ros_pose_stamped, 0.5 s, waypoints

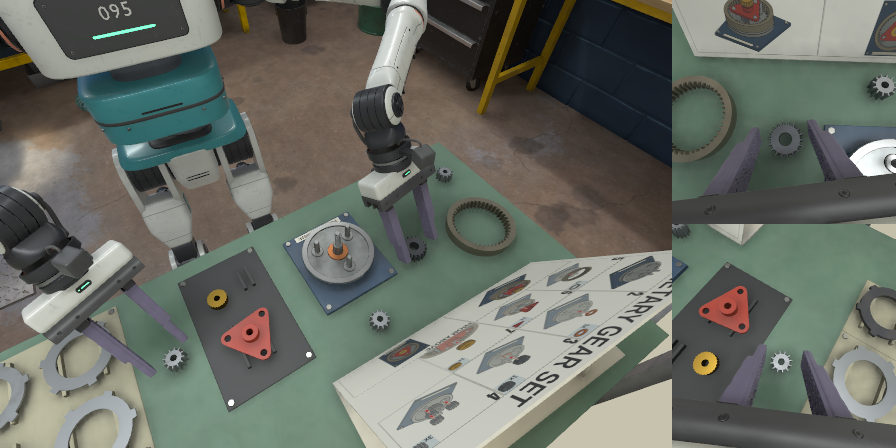R 601 -103 54, 45 27 -85, 52 -86 0, 48. L 587 348 29, 46 15 -88, 30 -95 0, 64. Camera 863 72 591, -55 23 -81, 41 91 -2
right_pose: {position: {x: 0.6005, y: -0.1027, z: 0.0543}, orientation: {x: -0.926, y: -0.259, z: -0.265, w: 0.072}}
right_gripper: {position: 0.0477}
left_pose: {position: {x: 0.5865, y: 0.3481, z: 0.0293}, orientation: {x: -0.958, y: -0.147, z: -0.244, w: 0.038}}
left_gripper: {position: 0.0638}

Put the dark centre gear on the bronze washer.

right_pose: {position: {x: 0.6004, y: -0.1028, z: 0.0542}, orientation: {x: -0.926, y: -0.259, z: -0.265, w: 0.072}}
left_pose: {position: {x: 0.5864, y: 0.3481, z: 0.0234}, orientation: {x: -0.957, y: -0.147, z: -0.246, w: 0.039}}
left_gripper: {position: 0.0238}
